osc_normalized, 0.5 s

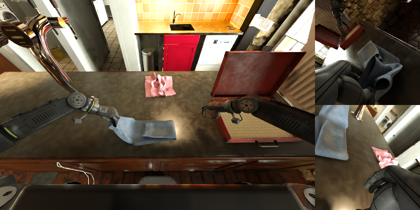R 445 -287 133, 0 0 -100, 64 77 0, 40, tips 12 13 104, 17 66 105, 3 66 105, -11 66 102, -23 68 92. L 416 248 120, 1 -4 -100, -8 100 -4, 1, tips 18 -42 100, 22 -56 105, 4 -54 105, -11 -47 101, -23 -52 92. Base. Head 0 52. Camera 129 0 636, 62 0 -79, 0 -100 0

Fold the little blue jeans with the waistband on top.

[0.000, 0.000, 0.000, 0.000, 0.000, 0.000, 0.01, 0.000, 0.000, 0.000, 0.000, 0.000, 0.000, 0.000, 0.000, 0.000, 0.000, 0.000, 0.000, 0.000, 0.000, 0.000, -0.008, -0.444, 0.210, 0.122, 0.007, -0.034, 1.00, 0.000, 0.000, 0.000, 0.000, 0.000, 0.000, 0.000, 0.000, 0.000, 0.000, 0.000, 0.000, 0.000, 0.000, 0.000, 0.000, 0.000, 0.000, 0.000, 0.000]
